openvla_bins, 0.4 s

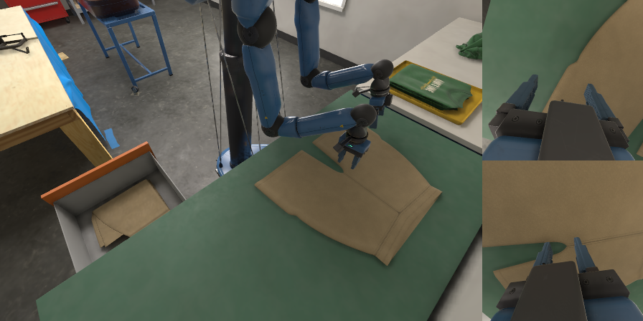R 422 5 875, 13 67 73, 68 48 -56, 45. L 606 -185 985, 29 73 62, -59 64 -49, 94. Base. Camera 970, -2 -61 -79

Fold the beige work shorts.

140 130 123 129 146 142 154 124 127 131 129 128 131 152 128 128 128
